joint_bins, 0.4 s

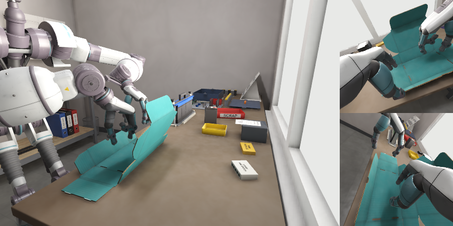R joints 82 29 -64 100 76 -68 -21, 670 70 94, 0 0 -100, 15 99 0, 30, tips 21 23 153, 22 93 154, 9 54 93. L joints 75 74 -71 137 31 -63 89, 575 242 103, 10 -24 -96, -98 -19 -6, 80, tips 22 -8 153, 30 -108 154, 6 -108 154. Torso joints 470. Base. Camera 1187 -389 364, -53 81 -26, 83 55 0

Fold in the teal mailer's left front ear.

113 128 123 121 120 140 116 64 128 128 128 128 128 128 128 128 128 127 128 128 128 127 128 128 173 128 128 128 128 128 128 128 128 128 128 128 128 128
